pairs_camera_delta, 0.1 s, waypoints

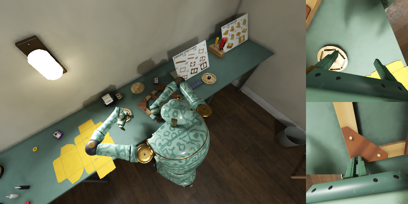R 39 154 1282, 11 51 85, 69 -66 31, 8. L -234 184 1200, 10 51 86, -25 85 -47, 108. Base. Camera 1999, -9 -51 -86

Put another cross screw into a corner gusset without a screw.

R: position x=+0 y=+0 z=+0 rotation rx=-0.1 ry=+0.1 rz=+0.0 grip=+14 | L: position x=+1 y=+0 z=+1 rotation rx=-0.2 ry=-0.3 rz=-0.3 | base forward=+0 left=+0 turn_left=+0.0
